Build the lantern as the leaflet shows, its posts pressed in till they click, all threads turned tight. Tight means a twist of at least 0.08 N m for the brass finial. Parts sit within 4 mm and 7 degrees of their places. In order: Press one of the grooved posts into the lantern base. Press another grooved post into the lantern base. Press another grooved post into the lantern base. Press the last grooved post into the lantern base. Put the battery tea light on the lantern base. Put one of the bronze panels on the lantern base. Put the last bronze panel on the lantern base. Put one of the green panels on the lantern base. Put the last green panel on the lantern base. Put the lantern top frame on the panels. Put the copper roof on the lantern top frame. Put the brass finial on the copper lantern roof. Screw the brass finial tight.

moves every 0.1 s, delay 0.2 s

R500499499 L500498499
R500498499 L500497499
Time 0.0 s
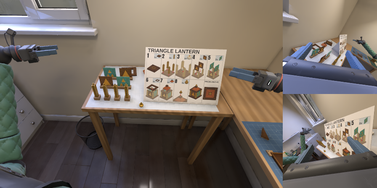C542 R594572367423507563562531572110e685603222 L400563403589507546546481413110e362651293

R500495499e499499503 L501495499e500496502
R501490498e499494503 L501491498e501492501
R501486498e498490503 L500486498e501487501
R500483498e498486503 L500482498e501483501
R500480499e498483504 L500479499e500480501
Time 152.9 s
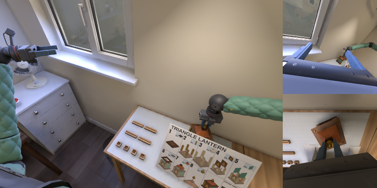C542 R600674367500600500591500458022e676563283 L400563402589507545546481413110e362651291

R500500499500555500500
R500500499500554500500e498508502
R500500498500556500500
R500500499500556500500
R500500499500551500500e499509500
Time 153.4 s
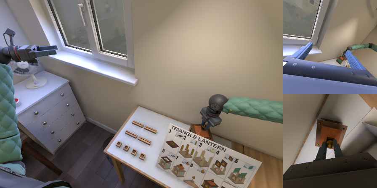C542 R600674367500600500514500401022e676567281 L400563402589507545546481413110e362651291

R501500499501532500500
R501500499501512500500
R500499499500502500500
hold
hold
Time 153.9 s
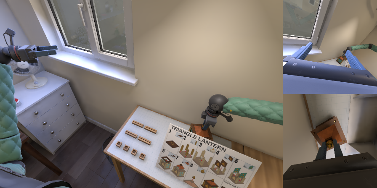C542 R600674367500600500466500406022e677570280 L400563402589507545546481413110e362652292

R501499499500500501513
hold
hold
hold
R500499498501496500500
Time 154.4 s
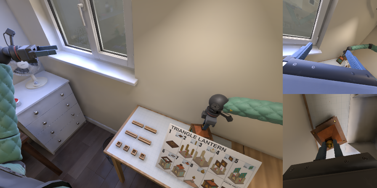C542 R600674367500600500465500406035e677570279 L400563402589507545546481413110e362651291

R500499498501478500500
R501498498500458500500e496495508
R501498499500447499500
R501498500500446500500e495493510
R500500498500445500500
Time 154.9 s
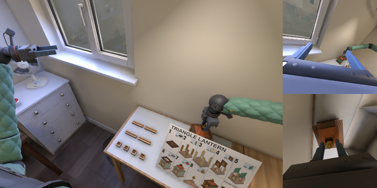C542 R600674367500600500514500401035e676567280 L400563402589507545546481413110e362651291

R500498499501446500500e496493508
R500499498500446500500
R501498499500445500500
R501499498500445500500e495494509
R501499499501445500500
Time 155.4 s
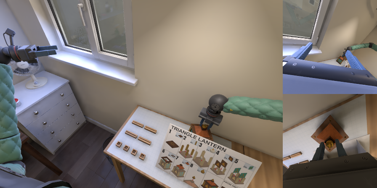C542 R600674367500600500590500457035e676564282 L400564402589507545546481413110e362652291

R500498499501446500500
R500500498500446500500e495494509
R501499499500446500500
R501498499500446500500
R501499498500446500500e495496508
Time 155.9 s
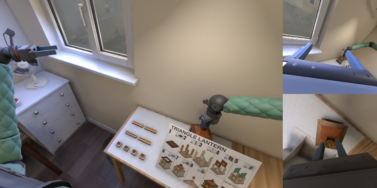C542 R599674367500600500585500553035e675559284 L400563402589507545546481413110e362651291

R500498499500446500500
R501498499500445500500e494493510
R501499498500446500500
R500499499501445500500
R500498499501445500500e494495509
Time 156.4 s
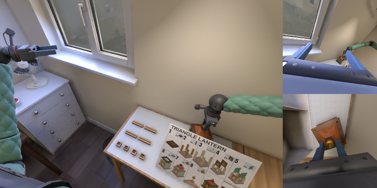C542 R600673367500600500504500600035e674554286 L400562402589507545546481413110e362651292

R501499498500446500500
R501499498500445500500
R501499498500446500500e495497508
R501498499500449499500
R501498500500467499500
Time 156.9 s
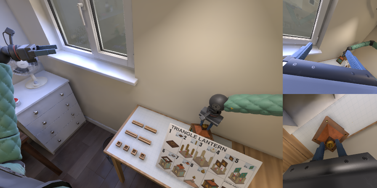C542 R600674367500600500419500558035e673552287 L400563402589507545546481413110e362651291

R500500498500487500500
hold
R501499499500500500465
R501499499
hold
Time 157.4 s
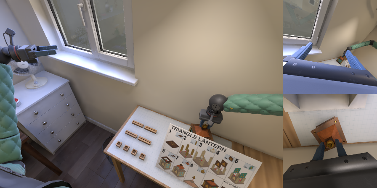C542 R600674367500600500405500532035e673551288 L400563402589507545546481413110e362651291

hold
hold
hold
R500499498500523500500
R500500498500546500500e499506502
R501500498501555501500
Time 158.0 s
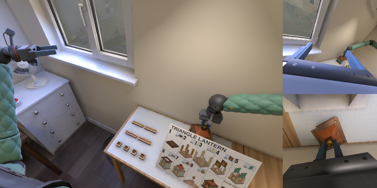C542 R600674367500600500406500535022e672551288 L400563402589507545546481413110e362651291

R501500499500556501500
R501500499500556500500e499511501
R501501498500557500500e498508502 Le500498503
R500501498501557500500
R500501498500557500500
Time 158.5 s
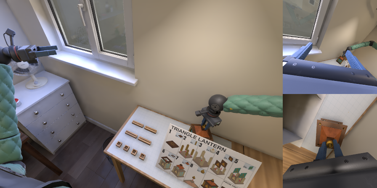C542 R600675367500600500478500597022e674556287 L400564402589507545546481413110e363652291

R500501499500557501500e499510501
R501501498500558501500
R501501498500556500500
R501501499500558500500e498511502
R500502499500557500500
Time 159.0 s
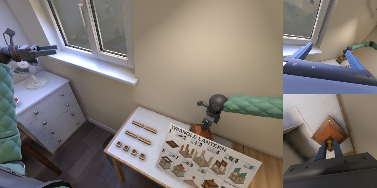C542 R600674367500600500572500569022e675558285 L400563402589507545546481413110e362651291

R500502499500557500500
R501502498501556500500e499511500
R501502498500556500500
R501502498500557500500e499511500
R501502498500555500500
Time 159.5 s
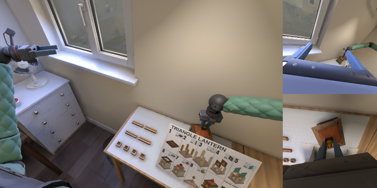C542 R600674368500600500593500464022e676563283 L400563402589507545546481413110e362651292

R501502498500548500500e499510500
R501502498500542500500
R501502498500540500500
R501502498500540500500e498508502
R501502498500538500500
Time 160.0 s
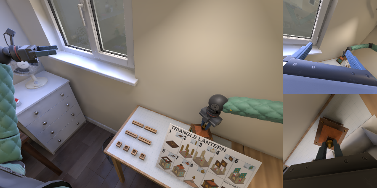C542 R600674368500600500541500409022e676567281 L400564402589507545546481413110e363651291

R501502498500537500500
R501502498500535500500
R501502498500530500500e498507502
R501502498500518500500
hold
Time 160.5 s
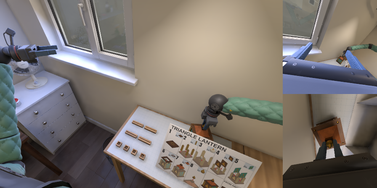C542 R600674368500600500472500404022e677570280 L400563402589507545546481413110e362651292

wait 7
R501501498
R501499498501500500516
hold
hold
hold
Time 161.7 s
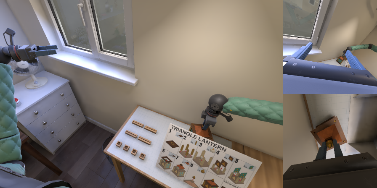C542 R600674368500600501466501406038e677570279 L400563402589507545546481413110e362651291

R500496498
R500488498
R501477499500499500540
R501462499500496500540e503482499
R501450499500493500536e503477499
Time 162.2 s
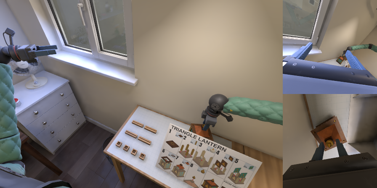C542 R599672367500600501466501406038e677569279 L400563402589507545546481413110e362651291

R500445499500490500500e503473499
R501449499500488500500
R501457499500489500500
R501472498499492500500
R500485499
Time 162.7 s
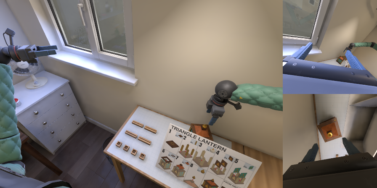C542 R600647368500600501481501402080e680556275 L400563402589507545546481413110e362651291

hold
hold
hold
hold
hold
